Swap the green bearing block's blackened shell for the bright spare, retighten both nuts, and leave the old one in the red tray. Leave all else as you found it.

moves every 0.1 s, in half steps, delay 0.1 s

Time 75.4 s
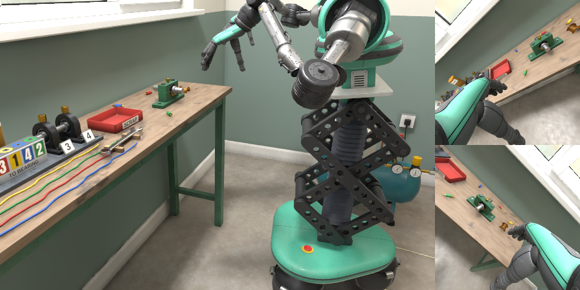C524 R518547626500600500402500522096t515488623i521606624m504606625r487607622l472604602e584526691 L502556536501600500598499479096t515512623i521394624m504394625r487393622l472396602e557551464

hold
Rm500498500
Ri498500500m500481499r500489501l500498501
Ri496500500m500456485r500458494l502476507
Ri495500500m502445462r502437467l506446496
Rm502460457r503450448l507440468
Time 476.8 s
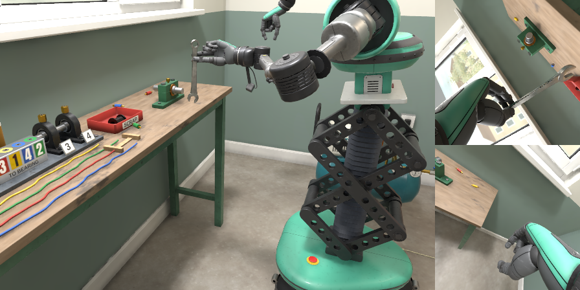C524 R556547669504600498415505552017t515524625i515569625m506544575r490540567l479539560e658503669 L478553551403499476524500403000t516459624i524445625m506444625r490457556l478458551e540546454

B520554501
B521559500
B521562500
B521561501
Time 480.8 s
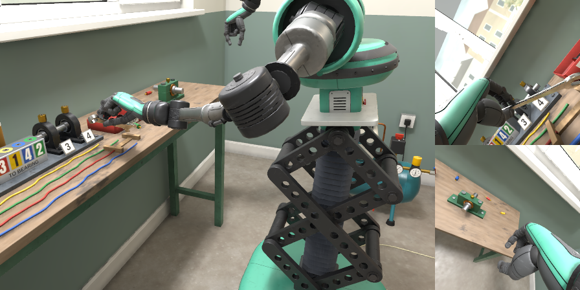C524 R515546621505600498415505552017t515524625i515569625m506544575r490540567l479539560e618504624 L422584478420560506553574458000t515459624i524446625m506444625r490457556l478458551e513542396

L498512495510500494500
L499504497504500497500
hold
hold
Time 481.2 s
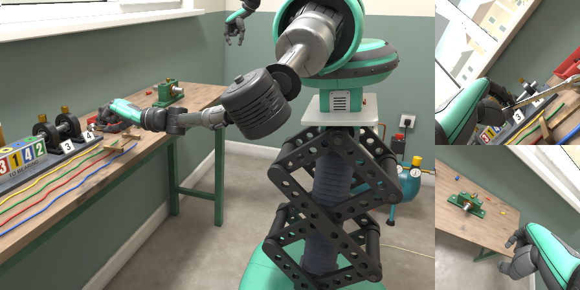C524 R515546621505600499415505552017t515524625i515569625m506544575r490540567l479539560e618504624 L422587477423563511556575465000t515459624i524446625m506444625r490457556l478458551e514543395

hold
L502502501504498500500
L503508504508494498500
L504516505514490496500
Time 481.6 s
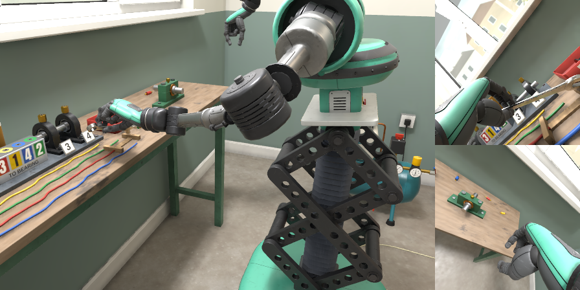C524 R515546621505600499415505552017t515524625i515569625m506544575r490540567l479539560e618504624 L422588477423563511557575466000t515459624i524446625m506444625r490457556l478458551e514543396

L506522506516486495500
L506526506519486495500
L504526505520490493500
L500526500518494492500
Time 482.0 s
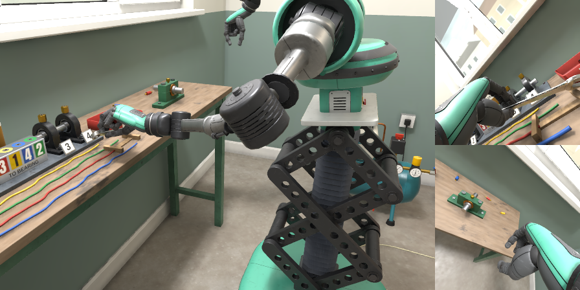C524 R515546621505600498415505552017t515524625i515569625m506544575r490540567l479539560e618504624 L423592478424564511561576480000t515459624i524446624m506443625r490457556l478458551e514549398

L499526497517496494500
L500522496516498493500
L500520496515500494500
L499516497511500497500
